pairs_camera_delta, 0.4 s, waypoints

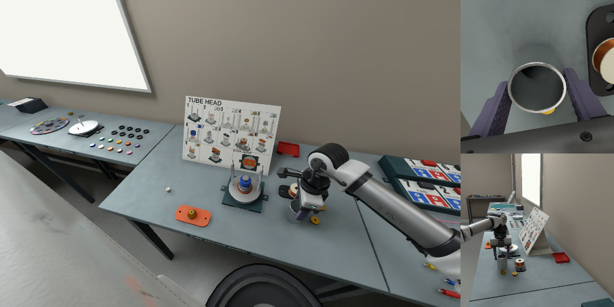R 227 179 509, 0 74 68, 24 -66 71, 57. Base. Camera 543, 0 -74 -68

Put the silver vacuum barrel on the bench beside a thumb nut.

position x=+0 y=+1 z=+1 rotation rx=+0.0 ry=+0.2 rz=-0.2 grip=+15 | base forward=+0 left=+0 turn_left=+0.0
